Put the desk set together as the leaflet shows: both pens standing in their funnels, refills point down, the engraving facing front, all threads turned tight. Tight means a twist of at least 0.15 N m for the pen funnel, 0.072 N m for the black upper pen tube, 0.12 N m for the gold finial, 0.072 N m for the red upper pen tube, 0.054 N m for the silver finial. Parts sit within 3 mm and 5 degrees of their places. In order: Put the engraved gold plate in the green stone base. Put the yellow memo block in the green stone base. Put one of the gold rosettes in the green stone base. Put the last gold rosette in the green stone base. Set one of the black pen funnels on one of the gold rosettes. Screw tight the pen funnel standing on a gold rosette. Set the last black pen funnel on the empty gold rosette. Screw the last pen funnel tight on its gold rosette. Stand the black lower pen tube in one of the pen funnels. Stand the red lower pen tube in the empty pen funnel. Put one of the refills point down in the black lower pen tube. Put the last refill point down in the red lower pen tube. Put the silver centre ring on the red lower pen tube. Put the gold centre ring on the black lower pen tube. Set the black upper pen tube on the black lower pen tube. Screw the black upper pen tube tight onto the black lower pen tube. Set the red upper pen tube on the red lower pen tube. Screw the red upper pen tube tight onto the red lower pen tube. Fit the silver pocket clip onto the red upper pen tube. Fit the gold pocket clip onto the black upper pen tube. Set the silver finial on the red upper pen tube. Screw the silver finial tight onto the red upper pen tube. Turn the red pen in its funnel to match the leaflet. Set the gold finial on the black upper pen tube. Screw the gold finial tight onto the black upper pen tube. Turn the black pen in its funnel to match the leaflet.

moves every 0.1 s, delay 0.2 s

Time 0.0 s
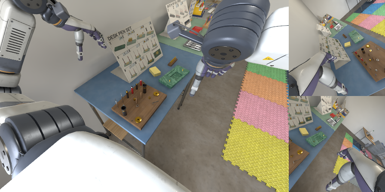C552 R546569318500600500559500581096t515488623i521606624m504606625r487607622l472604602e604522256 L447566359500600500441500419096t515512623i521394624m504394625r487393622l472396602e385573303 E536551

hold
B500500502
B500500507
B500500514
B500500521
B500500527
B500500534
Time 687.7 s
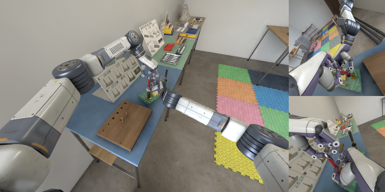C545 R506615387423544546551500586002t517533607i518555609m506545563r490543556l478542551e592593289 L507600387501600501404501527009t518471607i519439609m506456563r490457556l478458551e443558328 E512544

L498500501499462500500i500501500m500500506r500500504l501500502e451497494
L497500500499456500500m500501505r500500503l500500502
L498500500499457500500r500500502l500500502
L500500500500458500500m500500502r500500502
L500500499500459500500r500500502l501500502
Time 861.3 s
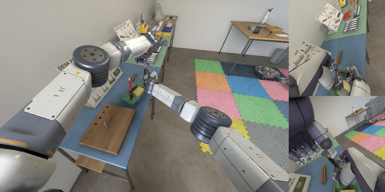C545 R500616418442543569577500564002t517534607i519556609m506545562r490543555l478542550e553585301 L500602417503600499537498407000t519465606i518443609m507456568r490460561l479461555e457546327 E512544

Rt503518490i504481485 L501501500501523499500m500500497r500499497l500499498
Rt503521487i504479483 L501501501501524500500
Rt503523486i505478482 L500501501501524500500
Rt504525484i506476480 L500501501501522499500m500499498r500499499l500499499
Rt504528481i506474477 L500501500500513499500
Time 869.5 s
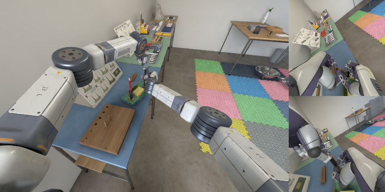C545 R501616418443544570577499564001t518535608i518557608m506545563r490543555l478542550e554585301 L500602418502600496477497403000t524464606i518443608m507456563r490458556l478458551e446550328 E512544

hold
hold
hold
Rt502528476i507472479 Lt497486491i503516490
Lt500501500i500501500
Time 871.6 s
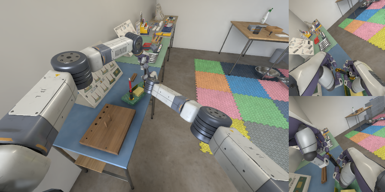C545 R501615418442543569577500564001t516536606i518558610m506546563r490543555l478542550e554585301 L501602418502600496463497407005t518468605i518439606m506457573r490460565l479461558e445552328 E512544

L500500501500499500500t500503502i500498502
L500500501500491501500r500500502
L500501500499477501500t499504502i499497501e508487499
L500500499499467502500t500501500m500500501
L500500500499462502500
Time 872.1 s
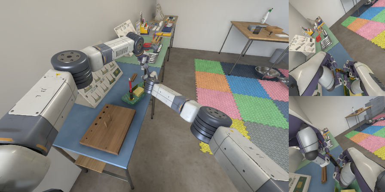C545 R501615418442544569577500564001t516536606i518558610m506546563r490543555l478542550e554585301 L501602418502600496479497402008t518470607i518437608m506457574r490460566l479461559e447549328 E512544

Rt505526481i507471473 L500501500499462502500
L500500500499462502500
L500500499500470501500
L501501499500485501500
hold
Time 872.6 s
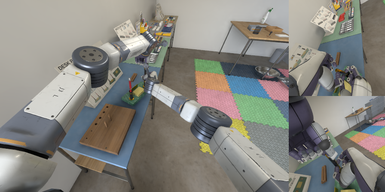C545 R501615418442543569577500564001t516536606i519558610m506546563r490543555l478542550e554585301 L500602417503600496540496408009t518470606i518436608m506457574r490460566l479461559e461548327 E512544

hold
hold
hold
hold
L500500500
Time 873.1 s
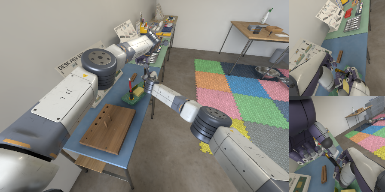C545 R501615418442543569577500564001t516536606i519558610m506546563r490543555l478542550e554585301 L500602417502600497546496412009t518470606i518436608m506457574r490460566l479461559e467549326 E512544

Lt500495500i501505500
L500500501500501501500
Li501505500
Rt505526482i507471472 Lt500502500i500505500
Lt500503500i500505500
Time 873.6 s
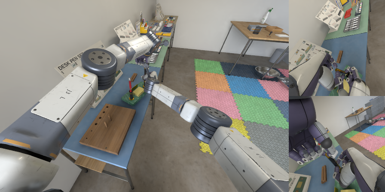C545 R501615418442543569577500564001t516536606i519558610m506546563r490543555l478542550e554585301 L500602417501600496546496411003t518466606i519441608m506457574r490460566l479461559e467549326 E512544

Lt500502500i500501500
Lt501490495i502509494m500500498r500500498l500500499
Lt503478488i504517487m500500497r500500497l500500497
Lt504472481i506523480m500500497l501500497
Lt504474482m500500497r500500497
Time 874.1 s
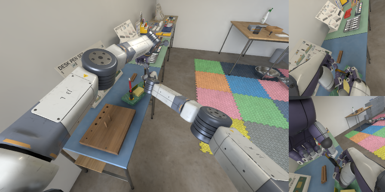C545 R501615418442544569577500564001t516536606i519558609m506546563r490543555l478542550e554585301 L500602417501600496546496411002t518467606i519444607m507457573r490460565l479461559e467549326 E512544

Lt504472481i506526479m500500497r500500497l501499498
L500501501500505500500t504472480m500500497l500500498
L500501501500515499500i507526478m500500497r500500497l500500498
L500502501500521499500m500500497r500500497l500500498
L500502501500523499500e471494503
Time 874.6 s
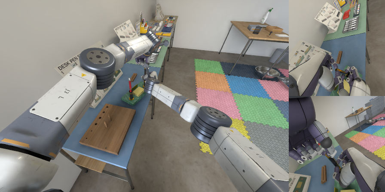C545 R500615418442543569577500564001t516536606i519558609m506546563r490543555l478542550e553585301 L500601417501600497537496407000t518465607i518443608m507457568r490460561l479460555e462548327 E512544

L501502501500524499500i507527477m500500497r500499498l500499498
L501502501500524499500
L500502501500523499500
L500502501501523499500t501474480m500499498r500499498l500499499
L500502501501518499500
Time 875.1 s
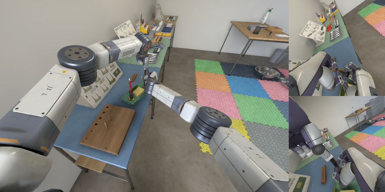C545 R501616418442544569577500564001t518535607i519557609m506546563r490543555l478542550e553585301 L500602418501600496494496400000t520465606i518443608m507457564r490459558l478459552e449548328 E512544

L500502500500509499500
Lm500499499r499498499
hold
hold
L500502500500510500500
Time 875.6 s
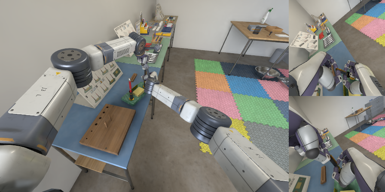C545 R501616418443544569577500564002t518535608i519557608m506546563r490543555l478542550e553585301 L500602418501600497478497403000t521464606i518443608m507455562r490457556l478458551e446549328 E512544

L501502501500519500500
L500502501500522499500
Rt503528479i507472475 L501502500500523499500
L501502500500523499500
L502502500500521499500
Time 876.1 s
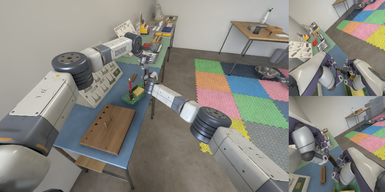C545 R501616418443544570577499564002t519535608i519557607m506546563r490543555l478542550e554585300 L500602418501600497450498413000t522464606i518443608m507455562r490457556l478458551e446553328 E512544

Ri507473477 L501502499500513499500
hold
L500502499500502500500t498475480i507527475
hold
hold
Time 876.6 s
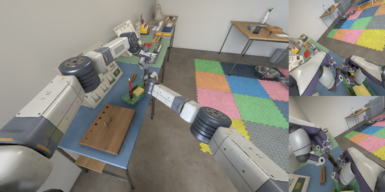C545 R501616418443544570577499563002t519534608i519556607m506546563r490543555l478542550e554585300 L501602418501600497434499425000t522464606i518443608m507455562r490457556l478458551e450555328 E512544

Lt499480487i505522483
Lt499493496i502509495
Rt502528477i507473478 Lt500501500i500499500
Lt500503500i500497500
Lt500505501i499494500
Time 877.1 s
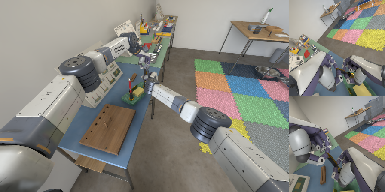C545 R501616418443544570577499564002t519534608i519557607m506546563r490543555l478542550e553585300 L501602418501600497433499425001t522465606i519443608m507455562r490457556l478458551e450555328 E512544

Lt498509500i499490499m500501505r500502504l501502502
Lt496507500i499493499m500502507r500501504l500501503
Lt496503500i499497500m500502508r500502507l501502506
Lt498499500m500500506
Lt499498500i500501500m500500505r500500504l500500503
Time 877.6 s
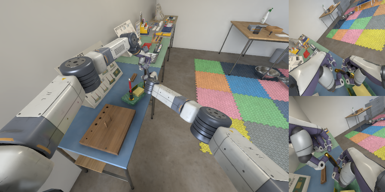C545 R501616418443544569577500564002t518535608i519557608m506546563r490543555l478542550e554585300 L501603418501600497433499426014t519474606i517433608m507457569r490459560l478460554e450556328 E512544

Lr500500502l500500502
Lr500500502l500500502
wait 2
Lr500501501
L499499500
L499499501
hold
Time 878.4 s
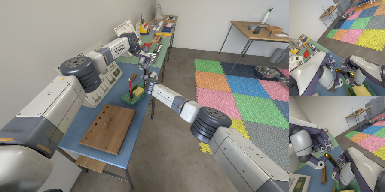C545 R501616418443544569577500564002t518535608i518557608m506546563r490543555l478542550e554585300 L501602418501600497433499426011t518471606i517434608m507457574r490460566l478461559e450555328 E512544

hold
hold
Rt501523484i505478484
Rt500509496i502491496
Rt500499500i500501500
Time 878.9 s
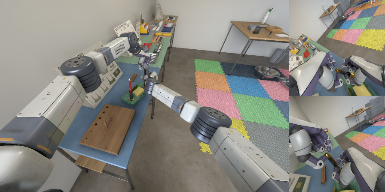C545 R501616418443543569577500564002t518535608i519557608m506546563r490543555l478542550e554585300 L501602418501600497433499426011t518471606i517434608m507457574r490460566l478461559e450555328 E512544

Rt500496500i499503500
Rt501494500i499505499
Rt500489499i498512499m500499505r500498504l501498502
Rt499492499m500498507r500499503l500498505
Rt499496499i499506500m500498507r500498507l500499504
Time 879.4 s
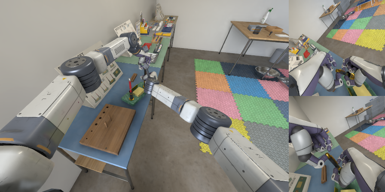C545 R500616418442544569577500564011t518528608i518562607m506545564r490543556l478541551e554585300 L501602418501600497433499426011t518471606i517434608m507457574r490460566l478461559e450555328 E512544

Rm500499506r500499504l500499506
Rt499501499m500500505
Rr500500502l501499504
Rt500501500r500500502
hold
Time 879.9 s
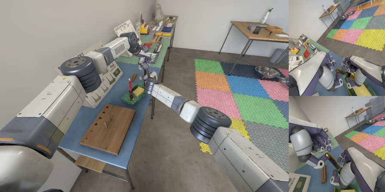C545 R501616418442544569577500564016t517525606i517569607m506543573r490541562l478539558e553585300 L501602418501600497433499426011t518471606i517434608m507457574r490460566l478461559e450555328 E512544

Rr500500502
Rr500500502 L499500499502500501500
L499500497503502502500
L499499498502510501500
L500499499500518500500
L502501499500516500500
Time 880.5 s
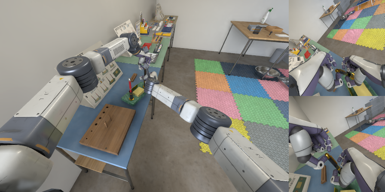C545 R501616418442544569577500564016t517525607i517569607m506543574r490541565l479539559e553585300 L500602417500600499432499426011t518471606i517434608m507457574r490460566l478461559e447555328 E512544

hold
hold
Lt500498500i500502500
Lt500495500i501505500
hold
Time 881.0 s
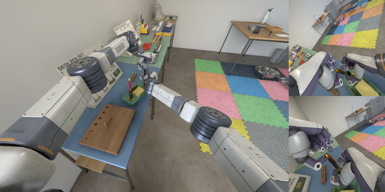C545 R501616418442544569577500564016t517525607i517569607m506543574r490541566l479539559e554585300 L501602417500600500420500441011t518471606i517434608m507457574r490460566l478461559e455556328 E512544

Li501505500
Li500505500
Lt500499500i500505500
Lt500503500i501505500
Lt500501499i500501499
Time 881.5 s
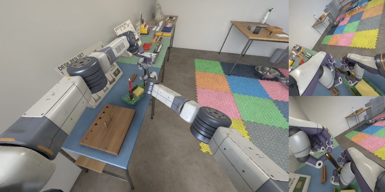C545 R501616418442544569577500564016t517525607i517569607m506543574r490541566l479539559e553585300 L501602417500600500420499440003t518467606i518441608m507457574r490460566l478461559e455556328 E512544

Lt500497498i500502498m500500498r500499498l501500499
Lt500495498i500502498m500500497r500500497l501500497
Lt501495498i501503498m500500497
Lt500496499m500500497r500500497
Lt500498499i500503499m500500497r500500497l500500498
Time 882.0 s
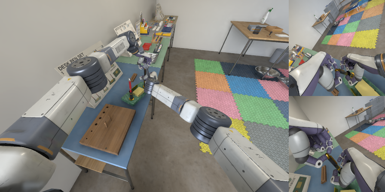C545 R501616418442544569577500564016t517525607i517569607m506543574r490541566l479539559e553585300 L501602417500600500420499440002t518466606i518443608m507457572r490460564l479461558e455556328 E512544

Li500503499m500500497l500500498
Lm500500497r500499498l500499498
Lm500499498
hold
hold
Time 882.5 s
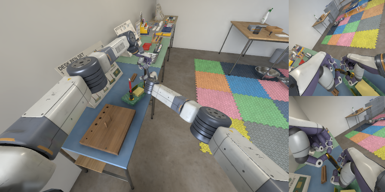C545 R501616418442544569577500564016t517525607i517569607m506543574r490541566l479539559e553585300 L501602417500600500420500440002t518466606i518443608m507456566r490459560l478460554e455556328 E512544

L500501500
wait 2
L501501499
L502501499500499500500
L501501500500489500500
Re501500500 L499501500500479500500e467495501
L499501499500474499500r500499499
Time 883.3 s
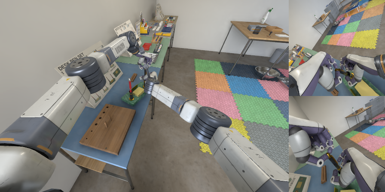C545 R500616418442543569577500564016t517525607i517569607m506543574r490541566l479539559e553585300 L501602417499600500424499435002t518466606i518443608m507456566r490459560l478460554e451556328 E512544

L499501499500473499500t500498499i501504498l500500499
L500501500500468500500t500497499i501505498m500500499r500499498
L500501500500463500500i501506497m500499498r500499498l500499498
L501501499501459500500t501495498m500500497r500499498e514481499
L500501499500453500500i501507497m500499498r500499498l500499498
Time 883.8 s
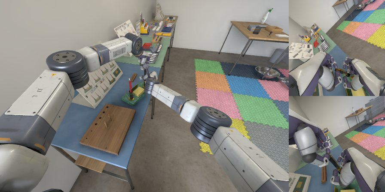C545 R501616418442543569577500564016t517525607i517569607m506543574r490541566l479539559e554585301 L501602416500600500470500405002t517466606i519443608m507456566r490458558l478459553e443549328 E512544

L500501500500451500500m500500498
L501501500501458500500
L501501499500464501500
L500501499500469501500
L501501498500481500500
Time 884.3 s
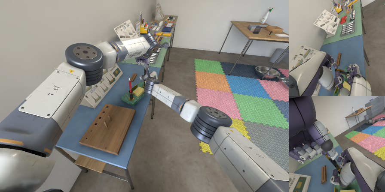C545 R501615418442544569577500564016t517525607i517569607m506543574r490541566l479539559e554585301 L500601416500600501546501411002t518466606i518443608m507455563r490457556l478458551e462547326 E512544

hold
Lt500496498i501505496
Lt500498499i501504497
Li501503498m500500502r500500501l501500501
L501501500t500499500m500500503r500501502l501501502
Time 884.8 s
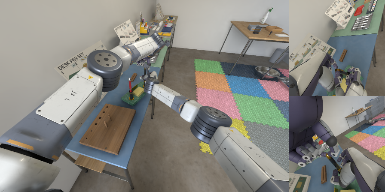C545 R501615418442544569577500564016t517525607i517569607m506543574r490541566l479539559e554585301 L500602416499600502561502420002t518466606i518443608m507455563r490457556l478458551e471550325 E512544

hold
Lm500501502
Li500502499
Lt500499500i500501500m500500499
Lt500501500i500499500
Lt500504500i500497500
Lt500506502i500495500
Lt500507500i499492499m500501504r500500502l500500502
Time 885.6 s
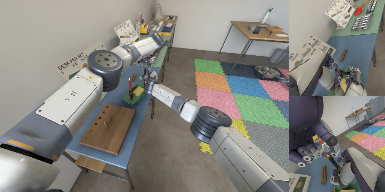C545 R501615418442543569577500564016t517525607i517569607m506543574r490541566l479539559e554585301 L501602416499600501560502420002t518466606i519443608m507456565r490458558l479459553e471550325 E512544

Lt500503500i499494500m500500506r500500504
Lt499500499m499501507l501502503
Lm499500505r499500503l501502503
Lm500500504l500501504
Lm500500502r500500502
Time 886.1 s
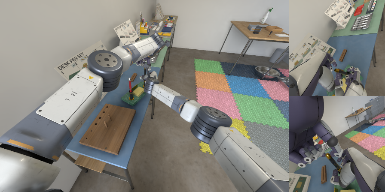C545 R501615418442544569577500564016t517525607i517569607m506543574r490541566l479539559e554585301 L501602416499600501560501420012t518472606i518434608m506456571r490458562l479460556e471550324 E512544

Lr500500502
hold
Lr500501501
L499500500499500500500r500501501
L499500499498503500500
L500501500498514500500
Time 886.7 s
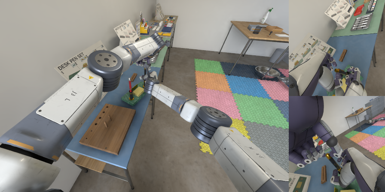C545 R501615418442544569577500564016t517525607i517569607m506543574r490541566l479539559e554585301 L500602416499600501560501420012t517472606i518434608m506457574r490459565l478461559e471550324 E512544

L499500501499526500500
L498499501500534499500
L499499501500541499500
L501500501499547499500
L501500501499546499500
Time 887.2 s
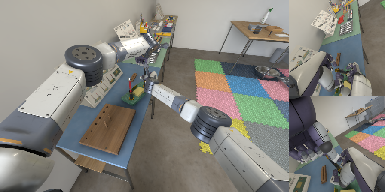C545 R501615418442544569577500564016t517525607i517569607m506543574r490541566l479539559e554585301 L500602416499600499515499401012t517472606i518434608m506457574r490459566l478461559e451547328 E512544

L501500501500543499500
L500500501500540499500
L500500501500537499500
L501500501500535500500
L501501500500526500500
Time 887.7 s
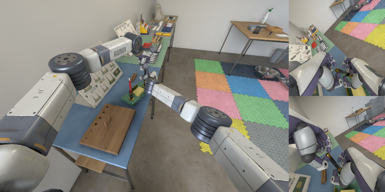C545 R501615418442544569577500564016t517525607i517569607m506543574r490541566l479539559e554585301 L501601416499600499441498419012t517472606i518434608m506457574r490459566l478461559e444554328 E512544

L501501499500512500500
L499500500501503500500
Lt500499500i500501500
Lt500495500i500505500
hold
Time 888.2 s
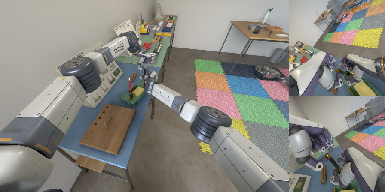C545 R501615418442544569577500564016t517525607i517569607m506543574r490541566l479539559e554585301 L501602416499600499424499435011t517472606i518434608m506457574r490459566l478461559e450556328 E512544

L501500500i500505500
Li501505500
Li501505500
Lt501498500i501505500
Lt500501500i500501499
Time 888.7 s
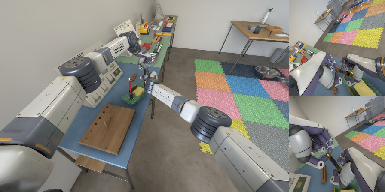C545 R501615418442544569577500564016t517525607i517569607m506543574r490541566l479539559e554585301 L501602416499600499424499435003t517467606i518441608m506457574r490459566l478461559e450556328 E512544

Lt500498499i500502498m500500499r500500499l501500499
Lt501496497i501504496m500500497r500500497l501500497
Lt501495497i501505497
Lt501494497i501506497m500500497r500500497
L500500500t500495498i501506498m500500497r500500497l501500498
Lm500500497l501499498
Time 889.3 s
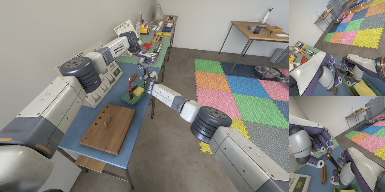C545 R501616418442544569577500564016t517525607i517569607m506543574r490541566l479539559e554585301 L501602416499600499424499435001t518466605i519443607m506457571r490460563l479461557e450556328 E512544

Lm500500497r500500497l500499498
Lm500500497l500500498
Lm500500497r500499497l500500498
hold
L501501501500500499500m500499497r500499498l500499498
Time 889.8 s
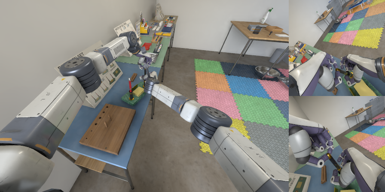C545 R501615418442544569577500564016t517525607i517569607m506543574r490541566l479539559e554585301 L501602416499600500424499435001t518466606i519443608m506456566r490460559l479460554e450556328 E512544

L501501502
Lr500499498
hold
Lr499499499l500499499
hold
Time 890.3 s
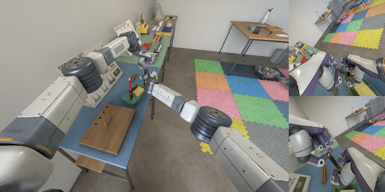C545 R501615418442544569577500564016t517525607i517569607m506543574r490541566l479539559e554585301 L501602417500600500424499435002t518466606i519443608m506455563r490458556l478459551e451556328 E512544

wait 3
L499500500500498500500
L499500500500486500500
Re500500500 L499500500501473500500e473492500
L499501500501466500500
L500501499500463499500
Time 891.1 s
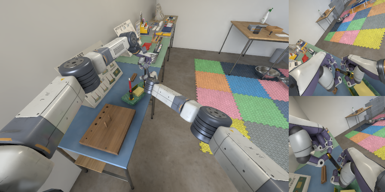C545 R501616418442544569577500564016t517525607i517569607m506543574r490541566l479539559e554585301 L501602417499600500434499425002t517466606i519443608m506455563r490458556l478458551e444555328 E512544

L500501499500461499500
L500501500500458500500e518485499
L500501500500454500500
L501501499501454500500
L501501499501460500500
